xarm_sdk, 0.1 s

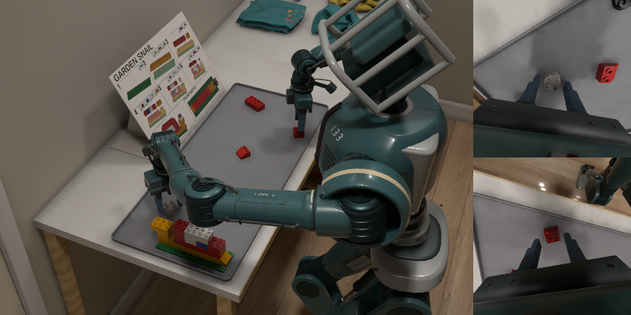R 260 -408 55, 0 0 -100, -31 95 0, 46. L 537 0 29, 1 2 -100, -76 -65 -2, 46. Base. Camera 73 1073 1188, 19 -73 -65, -97 -25 -1
right.set_servo_cartesian([259.7, -407.9, 55.0, 179.7, -0.2, -162.2])
right.set_gripper_position(355)
left.set_servo_cartesian([537.1, 0.5, 29.4, -179.0, 0.4, -49.1])
left.set_gripper_position(354)
base.move(0.0, 0.0, 0.0)

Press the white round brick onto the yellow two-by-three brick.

right.set_servo_cartesian([259.7, -408.0, 54.9, 179.7, -0.2, -162.2])
left.set_servo_cartesian([537.2, 0.2, 27.9, -178.9, 0.4, -49.1])
